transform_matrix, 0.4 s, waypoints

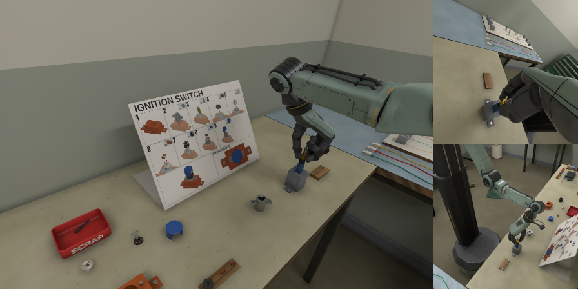R 587 -151 125, 5 4 -100, -65 -76 -6, 10, tips 19 42 148, 31 71 150, 8 71 149, -13 51 68. Base. Camera 320 458 508, 63 -58 -52, -65 -76 7
matrix: 0.762 -0.646 0.047 0.587 -0.648 -0.761 0.038 -0.151 0.012 -0.059 -0.998 0.125; gripper: 0.010; thumb: 0.019 0.042 0.148; index: 0.031 0.071 0.150; middle: 0.008 0.071 0.149; ring: -0.013 0.051 0.068
base: 0.000 0.000 0.000

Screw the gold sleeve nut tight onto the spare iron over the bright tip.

matrix: 0.200 -0.978 0.059 0.587 -0.980 -0.200 0.004 -0.152 0.007 -0.058 -0.998 0.126; gripper: 0.000; thumb: 0.020 0.053 0.145; index: 0.030 0.066 0.148; middle: 0.007 0.066 0.147
